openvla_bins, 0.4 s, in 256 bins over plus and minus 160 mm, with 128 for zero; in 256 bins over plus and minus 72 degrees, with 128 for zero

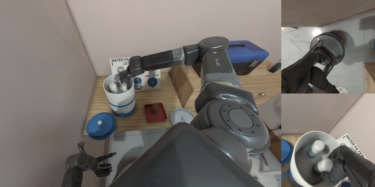R -99 -53 682, 0 65 76, -67 -57 48, 25, tips 16 20 124, 15 76 126, 7 45 63, -10 42 56, -22 42 51. L -174 407 641, 80 8 59, 34 -87 -35, 96, tips 15 12 123, 21 -106 124, 4 -106 125, -13 -107 122, -28 -104 102. Base. Head -39 50. Camera 733, 0 -64 -76

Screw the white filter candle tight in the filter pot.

128 128 128 128 170 178 29 128 128 128 128 128 128 128 128 128 128 128 128 128 128 128 128 128 128 128 128 128 255 128 128 128 128 128 128 128 128 128 128 128 128 128 128 128 128 128 128 128 128
